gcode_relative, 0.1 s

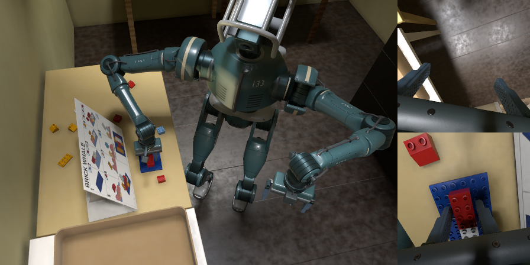R 308 -303 28, 0 1 -100, 52 -85 -1, 41. L 477 246 351, 0 0 -100, 0 100 0, 110. Base. Camera 986 107 1292, -57 -16 -81, -33 94 4

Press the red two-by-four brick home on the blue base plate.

T1 G91 G1 X0.0 Y-0.1 Z5.0 A0.0 B0.0 C0.0 S45.6
